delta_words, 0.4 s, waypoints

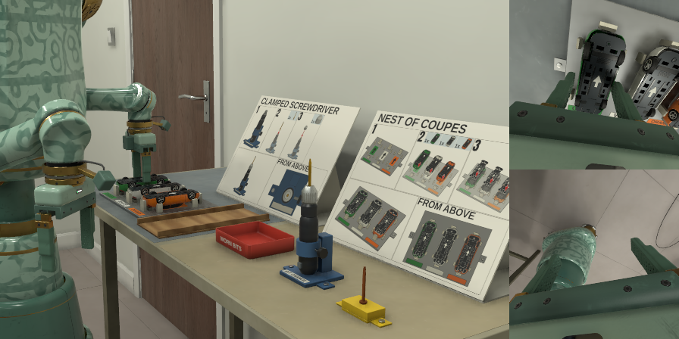R -309 340 1019, -1 100 1, -26 0 -96, 110. L -309 354 1718, 1 100 0, 52 0 -85, 59. Base. Camera 406, 0 19 98, 100 0 0

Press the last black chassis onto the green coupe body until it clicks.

R right 0 L left 1 up 13 away 1 tipleft 1 close 38 B500500500
